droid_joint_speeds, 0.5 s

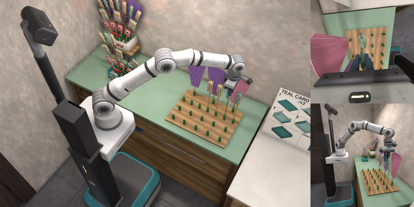R joints 49 51 58 0 71 41, 515 -527 282, 1 0 -100, -100 1 -1, 15. Torso joints 594. Base. Camera -595 -819 1566, 50 37 -78, 54 -84 -5

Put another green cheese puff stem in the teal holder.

[0.00, -0.02, -0.04, 0.00, 0.07, 0.00, 0.91, 0.000, 0.000, 0.000, 0.000]
